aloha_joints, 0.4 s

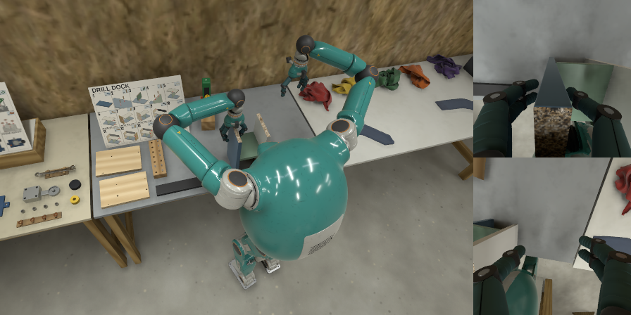R joints 80 82 -43 114 -73 108 -35, 377 -296 312, 0 0 -100, 0 -100 0, 84, tips 0 -51 146, 12 49 147, -12 50 147. L joints 96 41 -74 112 -86 87 -14, 360 22 182, 0 -1 -100, -26 -97 1, 41, tips 0 30 146, 12 -29 147, -12 -29 147. Torso joints 484. Base. Camera -362 525 1235, 47 -35 -81, -52 -85 7
[1.677, 0.710, -1.292, 1.959, -1.496, 1.520, -0.237, 0.33, 0.000, 0.030, 0.146, 0.012, -0.029, 0.147, -0.012, -0.029, 0.147, 1.389, 1.426, -0.752, 1.985, -1.269, 1.878, -0.616, 0.66, 0.000, -0.051, 0.146, 0.012, 0.049, 0.147, -0.012, 0.050, 0.147, 0.484, 0.000, 0.000, 0.000]

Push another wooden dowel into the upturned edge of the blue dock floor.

[1.659, 0.700, -1.318, 1.957, -1.524, 1.510, -0.234, 0.33, 0.000, 0.030, 0.146, 0.012, -0.029, 0.146, -0.012, -0.029, 0.147, 1.398, 1.428, -0.747, 1.983, -1.266, 1.883, -0.616, 0.67, 0.000, -0.051, 0.146, 0.012, 0.050, 0.147, -0.012, 0.050, 0.147, 0.483, 0.000, 0.000, 0.000]
